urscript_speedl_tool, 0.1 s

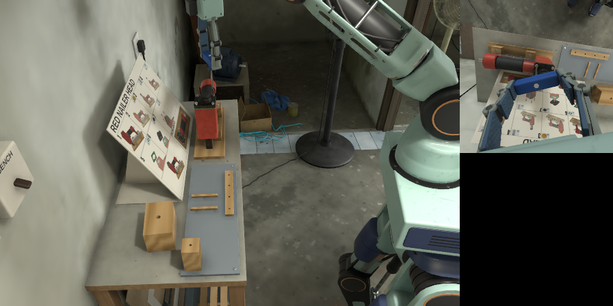R -76 463 991, 0 100 0, 41 0 -91, 75. Base. Camera 783, -3 64 77, 100 4 0

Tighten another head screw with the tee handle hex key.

speedl(in_tool([-0.001, 0.004, 0.030, 0.03, 0.01, 0.84]), a=5)
rq_move(135)
set_base([0.000, 0.000, 0.00])
